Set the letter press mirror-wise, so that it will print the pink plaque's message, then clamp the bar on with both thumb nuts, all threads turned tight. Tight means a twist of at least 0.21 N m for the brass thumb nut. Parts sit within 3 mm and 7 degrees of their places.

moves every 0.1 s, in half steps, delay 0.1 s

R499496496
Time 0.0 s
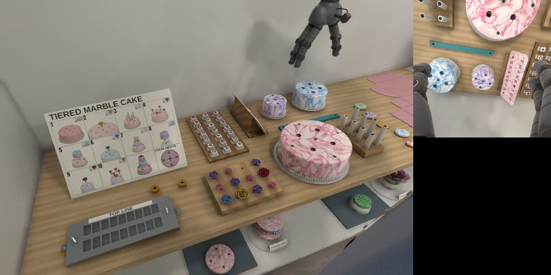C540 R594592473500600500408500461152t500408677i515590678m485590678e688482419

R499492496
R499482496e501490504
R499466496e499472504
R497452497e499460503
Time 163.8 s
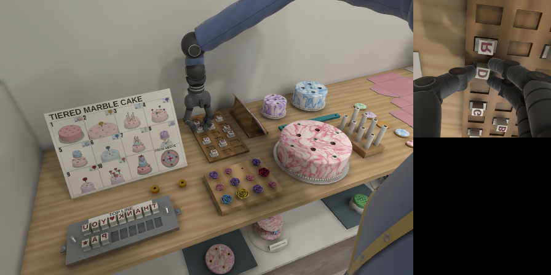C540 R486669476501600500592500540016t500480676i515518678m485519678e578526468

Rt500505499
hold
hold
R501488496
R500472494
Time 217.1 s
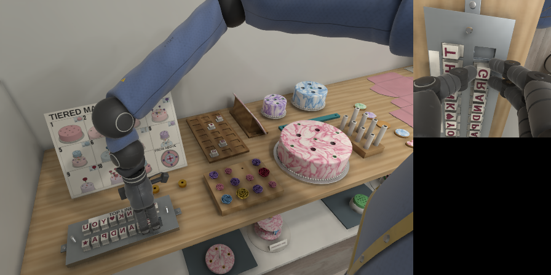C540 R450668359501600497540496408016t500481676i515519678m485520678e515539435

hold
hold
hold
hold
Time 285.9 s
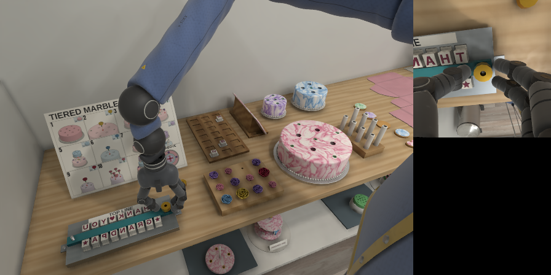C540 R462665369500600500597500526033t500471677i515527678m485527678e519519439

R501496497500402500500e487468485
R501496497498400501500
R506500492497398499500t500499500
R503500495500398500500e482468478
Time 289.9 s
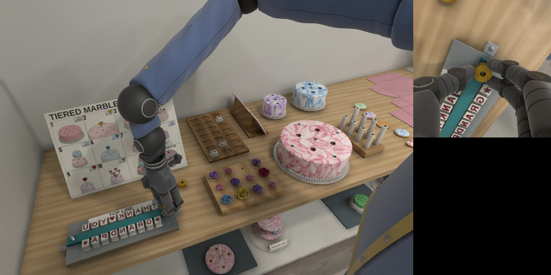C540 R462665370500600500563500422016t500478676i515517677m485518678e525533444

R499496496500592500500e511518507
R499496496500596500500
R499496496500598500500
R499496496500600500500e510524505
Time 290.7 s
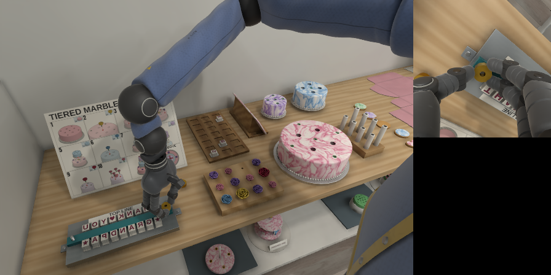C540 R463665370500600500433500425017t500478676i515516677m485517678e529542446

R499496496500598500500
R499496496500600500500
R499496498500600500500e509524501
R499496498502600499500
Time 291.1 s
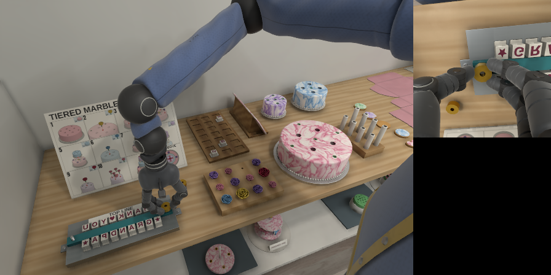C540 R463665370500600500401500489017t500478676i515516677m485517678e531548446

R499496496502578499500
R499496498500540500500
hold
hold
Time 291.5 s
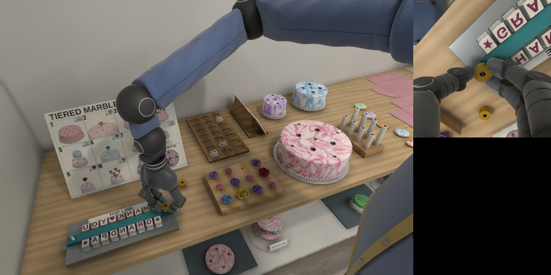C540 R462665369501600500409501542017t500478676i515516677m485517678e531551446

R499496498501496502500t500509497i500494498m500492497e498486501
R499496498501494502500t500503499i500498499m500497499e494474500
R499496498500488500500t500499500i500501500m500501500e491470499
R499494498500478500500t500498500i500502500m500502500e494472500
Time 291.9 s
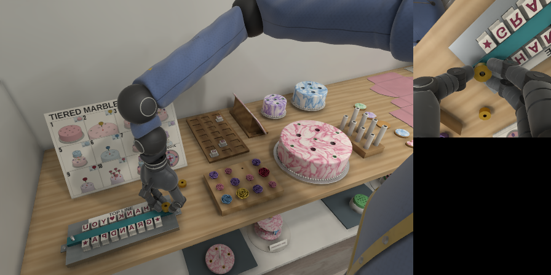C540 R462665369500600500409500541017t500477676i515516677m485517678e531549446

R501496497500448500500t500497500i500503500m500504500
R501498497500416500500t500497500i500504500m500505500e493478498
R501498497500400500500t500495500i500508500m500509500
R499496498500400500500m500507500e494470500
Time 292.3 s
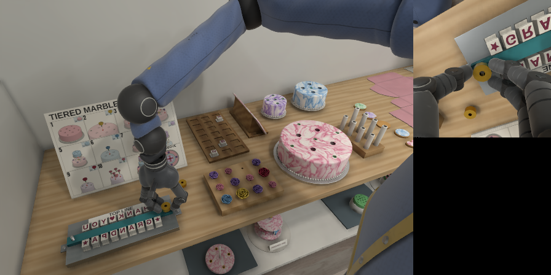C540 R462665370500600500400500505025t500473677i515520677m485521678e529543446

R502498499500402500500t500499500m500504500
R500496500500400500500t500501500
R501498497500398500500e492476496
R499496498500402500500
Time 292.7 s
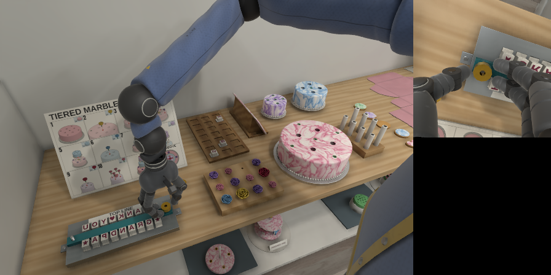C540 R462665370500600500422500437034t500471677i515526678m485527678e527537445

R501498497500408500500
R499498496500410500500e497492499
R499496498501406502500
R499496498501400502500
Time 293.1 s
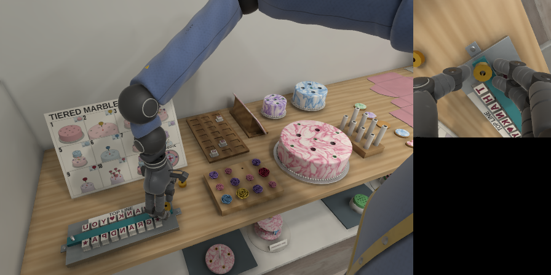C540 R462665370500600500481500402033t500471677i515526678m485527678e525533444

R501498496500398500500
R501498496500400500500
R499496496500400500500e486466490
R501496497500400500500
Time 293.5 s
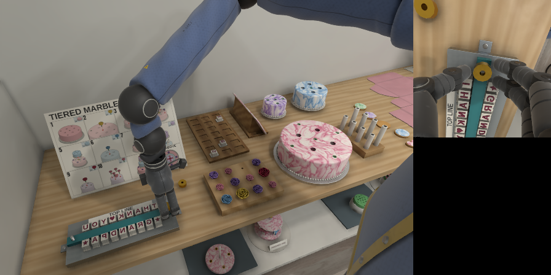C540 R462665370500600500552500414033t500471677i515526678m485527678e524529443

R501498496500400500500
R501500497500400500500e488472489
R501496497501400502500
R501496497501398502500
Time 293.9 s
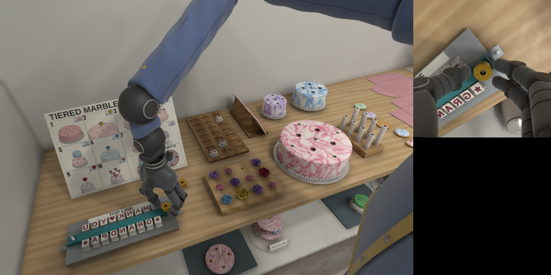C540 R462665370500600500596500471033t500471677i515526678m485527678e520521440

R501498496500400500500e487470487
R501498496500400500500
R501496497500400500500e486464483
R501496497500400500500
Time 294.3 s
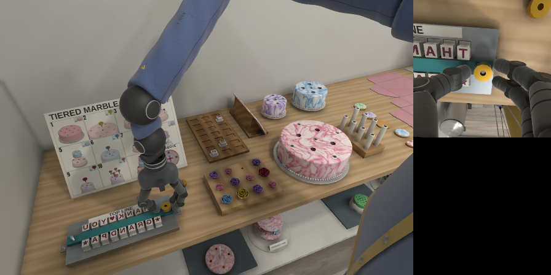C540 R462665369500600500590500544033t500471677i515526678m485527678e517514437

R501496497500400500500
R501498497500400500500
R501498497500400500500e485466480
R501498497500400500500
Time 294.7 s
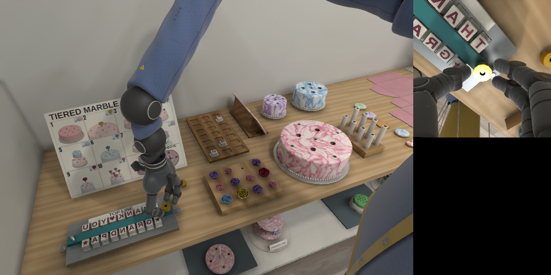C540 R462665369500600500537500593033t500471677i515526678m485527678e514507433

R501496497500400500500
R503496497500400500500e483468474
R502496499500400500500
R501498497500422500500
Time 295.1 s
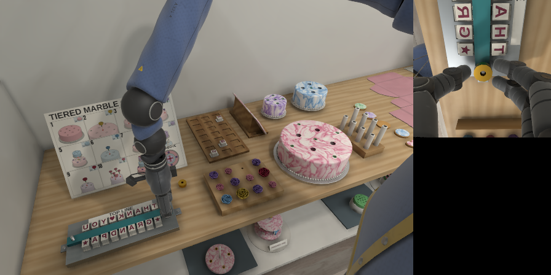C540 R462665369500600500464500593033t500471677i515526678m485527678e510499427

R501498497500462500500
R502498499500490500500
hold
hold
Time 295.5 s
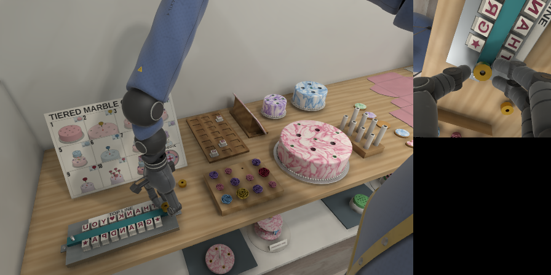C540 R462665370500600500434500575033t500471677i515526678m485527678e508496424

R501498496500502500500t500505500i500496501m500495500
R500498494e507520515
R501498496500504500500t500505500i500496500m500495500e514530525
Rt500505500i500494500m500495500e514528523
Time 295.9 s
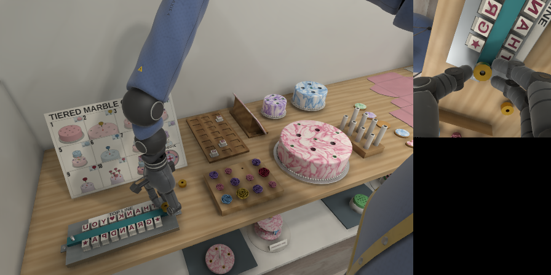C540 R462665369500600500434500575027t500475677i515524678m485524678e509497425

R499498498500504500500t500501500i500494500m500495500e513528521
R499498496500506500500i500495500m500495500e513530521
R499498496500514500500t500503499i500498499m500498499e516536524
R499498496500528500500t500508497i500496498m500496498
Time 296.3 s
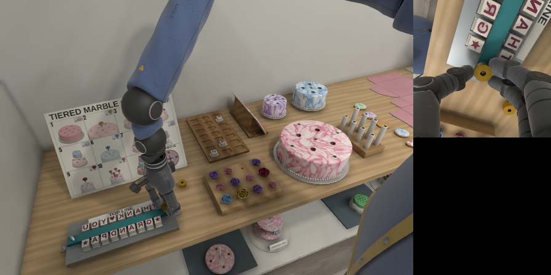C540 R462665369500600500437500578022t500476677i515519679m485520679e512503430

R501498497502556499500t500513496i500493497m500493497
R499498498502582499500t500513495i500492497m500491496
R499498498500596500500t500512496m500491497
R499496498500600500500
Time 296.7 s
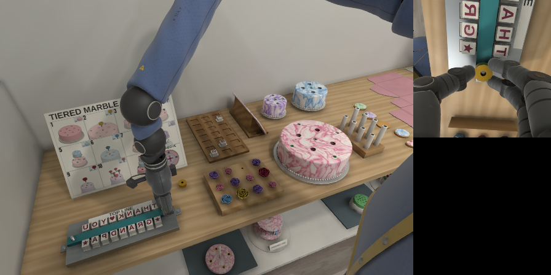C540 R462665369500600500471500596018t500478676i515518678m485519677e514509434

R499496498502600499500
R499498496502598499500e514536517
R499496496502598499500
R499496498500600500500e515534514
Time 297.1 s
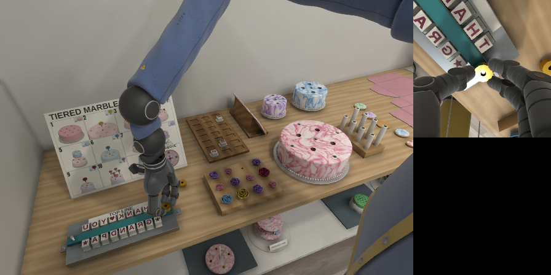C540 R462665369500600500543500591017t500479676i515518678m485519677e518517438

R499496498501600502500
R501496497503598501500
R501496497500598500500
R501496497500600500500
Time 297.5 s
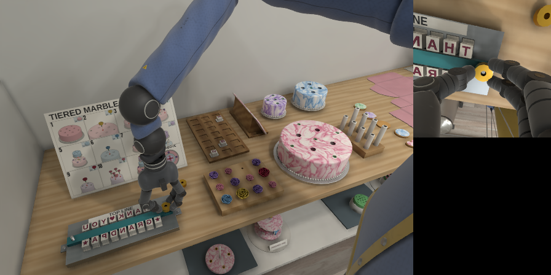C540 R462665369500600500592500539017t500479676i515518678m485519678e521524441

R501496497500600500500e511526509
R501496496500598500500
R501496496500596500500
R501496496500592500500e511526507
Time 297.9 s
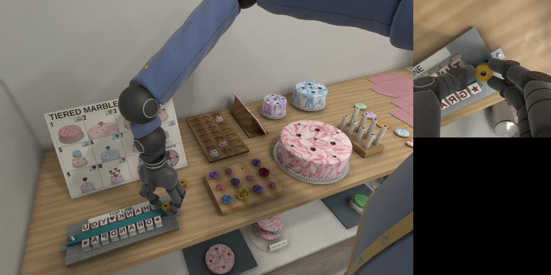C540 R462665370500600500595500467017t500479676i515518678m485519678e524530443

R501496496500590500500e499508498
R501496496500592500500
R501496496500598500500e508522504
R501496496500600500500
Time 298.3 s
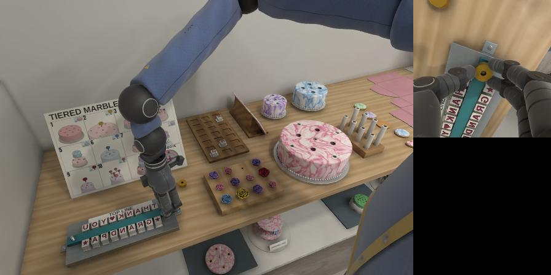C540 R462665370500600500553500415017t500479676i515518678m485518677e526534444

R500496494500600500500e510528505
R500496494500598500500
R498496494500600500500e510524505
R498496494500600500500
